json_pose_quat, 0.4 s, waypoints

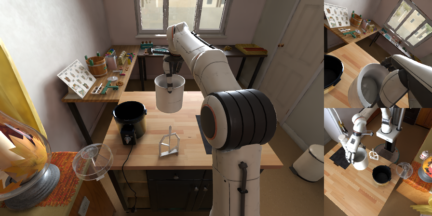R 761 118 1275, -1 -1 -100, 100 5 -1, 136, tips 25 -24 171, 31 159 171, 5 156 174, -18 152 171, -40 150 144. Base. Head 0 38. Camera 31 157 1663, 79 0 -62, 0 -100 0
{"arm": {"position": [0.761, 0.118, 1.275], "rotation": [0.000, -0.688, -0.725, 0.007], "gripper": 0.136, "thumb": [0.025, -0.024, 0.171], "index": [0.031, 0.159, 0.171], "middle": [0.005, 0.156, 0.174], "ring": [-0.018, 0.152, 0.171], "little": [-0.040, 0.150, 0.144]}, "base": [0.000, 0.000, 0.000], "head": [-0.002, 0.662]}

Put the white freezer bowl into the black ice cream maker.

{"arm": {"position": [0.749, 0.218, 1.286], "rotation": [-0.001, -0.685, -0.728, 0.004], "thumb": [0.022, 0.005, 0.177], "index": [0.029, 0.135, 0.178], "middle": [0.006, 0.145, 0.175], "ring": [-0.018, 0.148, 0.172], "little": [-0.039, 0.150, 0.144]}, "head": [-0.014, 0.665]}
